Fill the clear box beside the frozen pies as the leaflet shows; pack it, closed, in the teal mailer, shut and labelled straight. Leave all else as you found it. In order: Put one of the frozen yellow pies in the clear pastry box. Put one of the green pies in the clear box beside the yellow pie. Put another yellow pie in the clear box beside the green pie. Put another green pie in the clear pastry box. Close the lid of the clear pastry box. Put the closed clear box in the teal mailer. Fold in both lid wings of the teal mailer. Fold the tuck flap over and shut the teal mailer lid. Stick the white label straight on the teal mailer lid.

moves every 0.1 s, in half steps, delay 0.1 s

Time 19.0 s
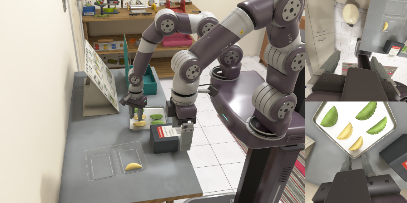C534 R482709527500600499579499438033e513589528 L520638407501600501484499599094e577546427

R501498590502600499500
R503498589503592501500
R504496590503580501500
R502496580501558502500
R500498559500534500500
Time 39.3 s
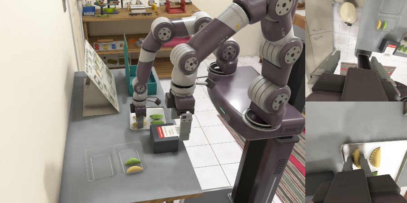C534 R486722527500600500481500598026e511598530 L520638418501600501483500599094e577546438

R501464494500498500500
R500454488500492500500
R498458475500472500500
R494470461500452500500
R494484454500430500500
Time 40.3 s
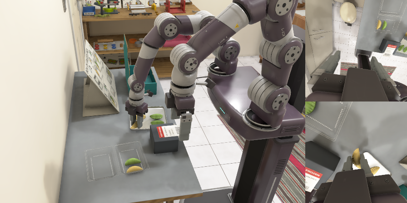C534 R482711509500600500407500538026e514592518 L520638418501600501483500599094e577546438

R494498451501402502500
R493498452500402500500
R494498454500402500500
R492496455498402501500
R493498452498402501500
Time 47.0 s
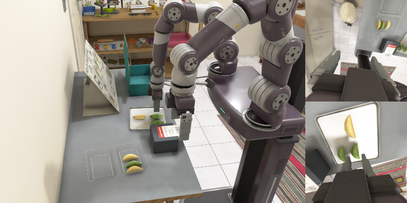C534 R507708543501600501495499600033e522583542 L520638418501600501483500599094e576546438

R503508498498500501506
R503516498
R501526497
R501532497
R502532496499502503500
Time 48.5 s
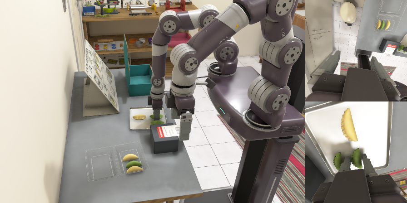C534 R507722542500600500496500600039e518595541 L520638418501600501483500599094e577546438

hold
hold
hold
hold
hold
R503488501
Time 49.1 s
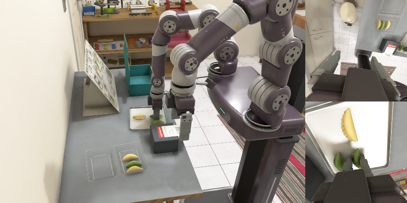C534 R507722542500600500496500600026e518595542 L520638418501600501483500599094e577546438

R502476499500498500500
R497460495500496500500e496462498 Le500498500
R489450490499490498500e492454491 Le500500500
R476456478501472494500e497464481
R465466465502448492500e496480469
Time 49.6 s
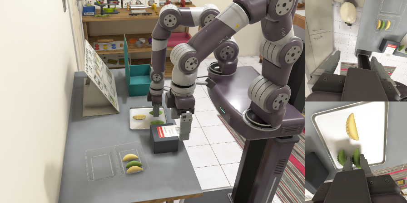C534 R505713540501600500489500599026e518586539 L520638418501600501483500599094e577546438

R462476456502424489500e491494461
R464486452503408486500e485506455 Le499500498
R468492451503400486500
R472494449503398486500
R475494447503398486500
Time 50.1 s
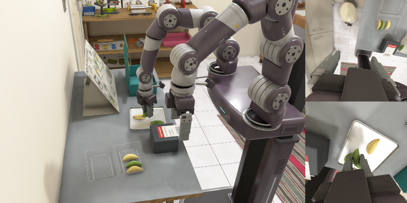C534 R494709527511599508416505553026e515587527 L520638418501600501483500599094e576546438

R477494446502398484500
R477496443502398484500
R476498441503398486500
R477498439503398486500
R478498438503398486500
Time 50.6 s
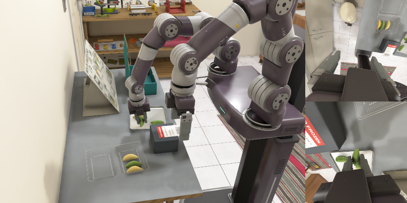C534 R488708513512597521406518470026e514593512 L520638418501600501483500599094e576546438

R479500435503398486500
R479500435501398487500
R476500434501398487500
R475502433503400486500
R474504431503410486500
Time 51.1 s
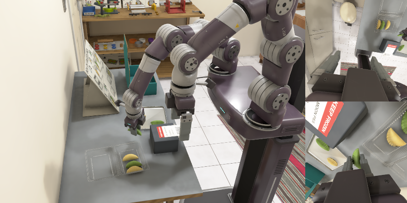C534 R481708495500595530475529408026e517599498 L520638418501600501483500599094e577546438

R472504432501424490500
R477504443498448494500
R484502460498472497500
R492500481499488498500
hold
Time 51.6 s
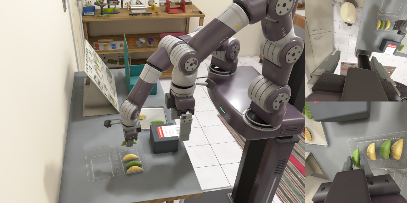C534 R474710480493596529527530408026e518605492 L520638418501600501483499599094e577546438

hold
hold
hold
R501506504505502504500
R502514506509504506500
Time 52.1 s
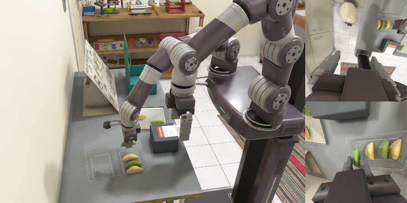C534 R474710480492595529527530409026e518606492 L520638418501600501483499599094e577546438

R500522507513504506500
R501528509515502505500
R502528506510502505500
R501524504
R501516502496500501500
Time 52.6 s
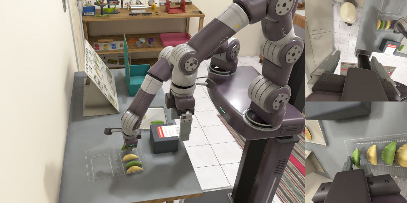C534 R474717481489591539523541412026e519616489 L520638418501600501483499599094e577546438

R503510498489500498500
R503508493483500496500
R503510491478500495500
R503508491480500494500
R504504495485500495500
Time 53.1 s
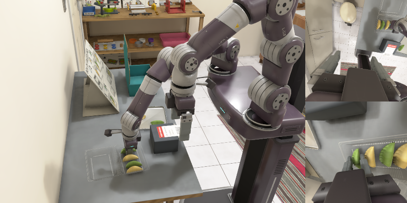C534 R475721479492596527524528407026e517614492 L520638418501600501483499599094e577546438

R502502499491500497500
hold
hold
hold
R501498502500500500507 L502498503500500500460
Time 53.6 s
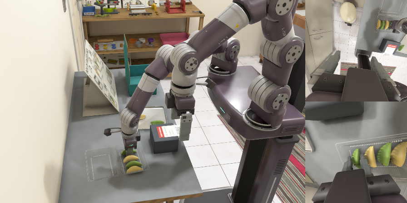C534 R475721478494597522524522406026e516613493 L520638418501600501483499599094e577546438

L502498503500500500460
L501498502500500500460
L501498502500500500478
hold
hold
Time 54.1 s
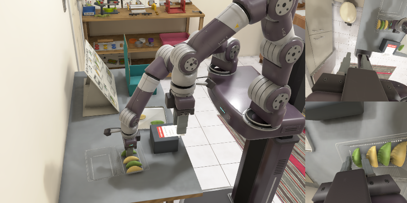C534 R475721478494597522524523406033e516614493 L520638418501600501483499599033e576546438

R504496502 L495506503
L482518505502498503500
R501490502 L459538507507496510500
R500480500 L436560511510492520500
R502468499 L416576514517488530500
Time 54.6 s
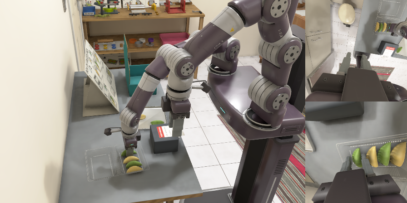C534 R475720479494597522524523406033e516611493 L513644419496600504481495598033e568549436

R503456501 L407580518523486535500
R510448508499508503500 L404582517525484541500
R515444516499522503500 L403582516526482543500
R522450526499542503500 L404580510524482544500
R527460535499566506500 L404580510524482544500
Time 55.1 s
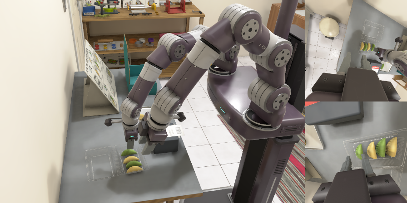C534 R477707480494597522513522403033e519598495 L487668423464590523473466590033e550566427

R530468538498582508500 L402578511524480544500
R528472536498588508500 L402576511526480543500
R527474535498592508500 L405576512525482541500
R528476532497592509500 L407574511522482541500
R528476532497590509500 L417568509518484536500
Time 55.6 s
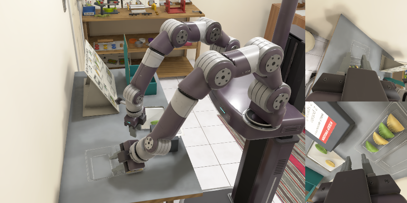C534 R484700489503598521439518423033e520588502 L461690427431565532476438574033e538600423

R528474532497592507500 L433556508513488527500
R527474530497592507500 L456540505506492517500
R526476533498592508500 L478520503
R526476533498592508500 L492504503
R527474530497590509500
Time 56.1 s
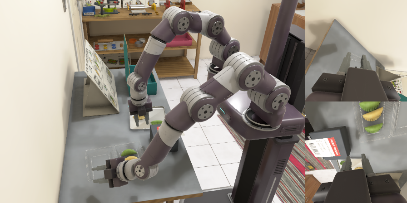C534 R491693497508599513400509496033e523579510 L447703428420550532482428567033e534618423

R524474530497590509500
R525476531497590507500
R522476531498590508500
R522474531497590509500
R525474531497586509500
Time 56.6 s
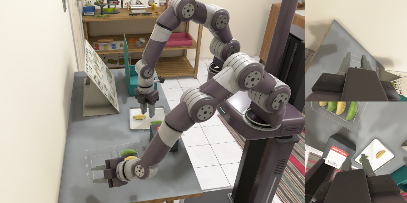C534 R497687505506600504432501573033e530569518 L447703428419550532482428567033e534618423

R527474535497580507500
R522474531499564506500
R519478526499542503500
R514486517500520500500
R507494507500506500500
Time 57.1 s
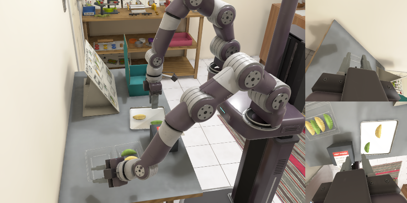C534 R503680513501600500485500599033e536562524 L447702428419550532482428567033e534618423

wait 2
R503498501500500500500
hold
L503496501
R501500502 L504494502
hold
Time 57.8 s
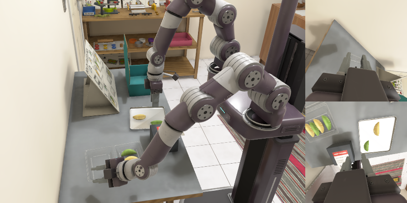C534 R503680513501600500485500599033e536562524 L447702428419550531482428567033e534618423

hold
hold
L501506504
L500514507
L499524513
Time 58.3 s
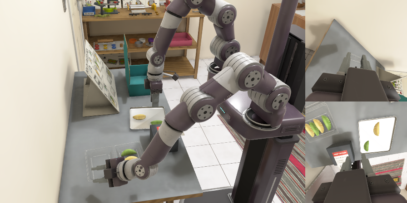C534 R503680513501600500485500599033e536562524 L447704429419550532482428567033e533619424

L498532516
L499534520
L498530518
L498526518
L497520521
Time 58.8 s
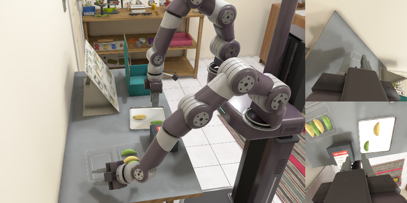C534 R503680513501600500485500599033e536562524 L446713434419550532482428567033e532628426

L497514521
L498512518
L498506518501502502500
L498498516501504502500
R503498501 L500488512498510501500
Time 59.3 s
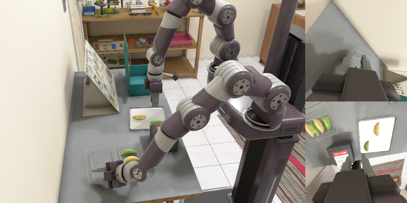C534 R503680513501600500485500599033e536562524 L445716439419549533483428567033e531631429

L502480511498520504500
L504474509496528505500
L507470507493532504500
L510466508489540502500
L514462510486548500500
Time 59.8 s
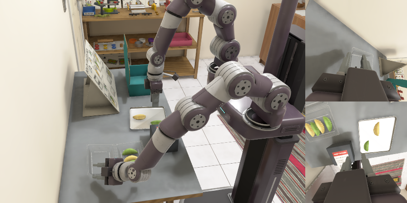C534 R503680513501600500485500599033e537562524 L445709441429549551504431573033e529627424

L518462510481552496500
L524462508474550493500
L529464508470548491500
L533464507469546489500
L537468505464544488500
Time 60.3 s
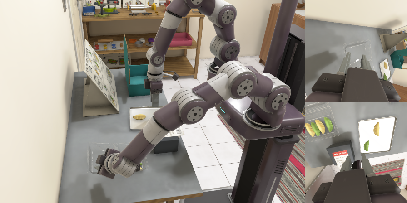C534 R503680513501600500485500599033e537562524 L452699443459566563536448578033e526616422

L539470505460542486500
L540474507455540486500
L540478507452536488500
L542482509451530491500
L543484508455524496500
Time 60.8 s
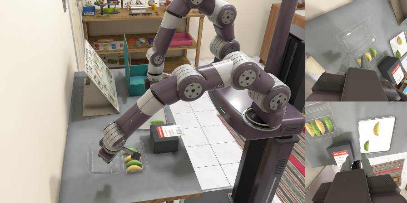C534 R503680513501600500485500599033e537562524 L462694444485591540559476577033e526600431

L544486498465518497500
L543484486475512498500
L540484477486500500500
L530484473494484502500
L508482483497460502500
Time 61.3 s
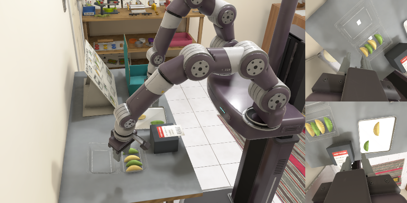C534 R503680513501600500485500599033e536562524 L472690440486597521561492579033e532588435

L485478495495442503500
L463478510493430504500
L444476517494426506500
L435474521497428507500
L430474524495432508500
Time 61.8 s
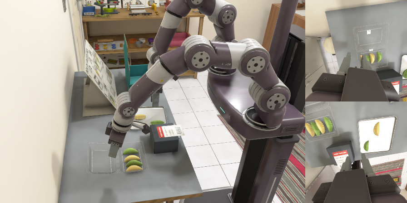C534 R503680513501600500485500599033e536562524 L461684442474596503503497600033e531585442

L444480520496446505500
L463486512498464504500
L482490505498482504500
L497494502499494503500
L503498501
